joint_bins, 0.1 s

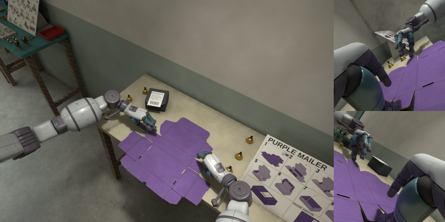R joints 45 37 -32 81 113 -48 -77, 754 -154 848, 26 54 -80, 32 73 60, 24, tips 21 26 154, 23 86 154, 8 54 93. L joints 44 33 -25 78 109 -61 -79, 735 160 849, 18 -57 -80, -23 77 -59, 22, tips 21 -28 154, 22 -86 155, 8 -54 93. Torso joints 514. Base. Camera 224 -346 1809, 52 41 -75, 64 -76 3

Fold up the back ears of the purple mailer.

128 128 128 128 128 128 128 17 128 129 128 128 128 128 128 128 128 128 128 128 128 128 128 128 13 129 127 128 128 128 128 128 128 128 128 128 128 128
